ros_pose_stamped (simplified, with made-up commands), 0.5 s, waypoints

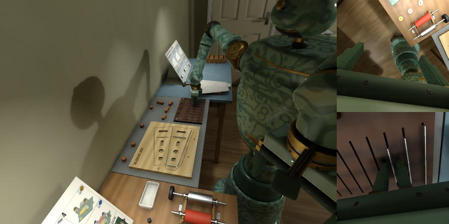R 97 -546 25, 0 0 -100, -64 -77 0, 17. L 450 291 443, 0 0 -100, 0 -100 0, 110. Base. Camera 678 357 762, -30 -74 -60, -90 43 -8
right_pose: {position: {x: 0.0973, y: -0.5459, z: 0.0249}, orientation: {x: 0.941, y: -0.339, z: 0.000, w: 0.001}}
right_gripper: {position: 0.0167}
left_pose: {position: {x: 0.4505, y: 0.2906, z: 0.4430}, orientation: {x: 1.000, y: 0.000, z: 0.000, w: 0.000}}
left_gripper: {position: 0.1100}
base: {forward: 0.0000, left: 0.0000, turn_left: 0.000}

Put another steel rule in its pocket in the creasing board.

right_pose: {position: {x: 0.0971, y: -0.5457, z: 0.0242}, orientation: {x: 0.941, y: -0.339, z: 0.000, w: 0.001}}
right_gripper: {position: 0.0000}
left_pose: {position: {x: 0.4507, y: 0.2908, z: 0.4431}, orientation: {x: 1.000, y: 0.000, z: 0.000, w: 0.000}}
base: {forward: 0.0000, left: 0.0003, turn_left: 0.001}
